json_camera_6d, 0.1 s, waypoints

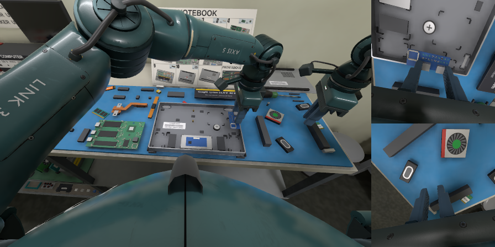R 372 -15 452, 0 62 78, 39 -72 58, 17. L 173 -30 502, 0 62 78, 7 -78 62, 39. Base. Head 0 52. Camera 442, 0 -62 -78
{"right": {"position": [0.372, -0.015, 0.452], "rotation": [-0.921, -0.305, 0.242, 0.389, -0.719, 0.576], "gripper": 0.017}, "left": {"position": [0.173, -0.030, 0.502], "rotation": [-0.998, -0.054, 0.039, 0.066, -0.782, 0.620], "gripper": 0.039}, "base": [0.000, 0.000, 0.000], "head": [-0.002, 0.899]}

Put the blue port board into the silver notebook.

{"right": {"position": [0.372, -0.016, 0.451], "rotation": [-0.921, -0.305, 0.242, 0.389, -0.719, 0.576], "gripper": 0.017}, "left": {"position": [0.176, -0.027, 0.503], "rotation": [-0.998, -0.053, 0.042, 0.067, -0.784, 0.618], "gripper": 0.027}, "base": [0.000, 0.000, 0.000], "head": [-0.011, 0.890]}
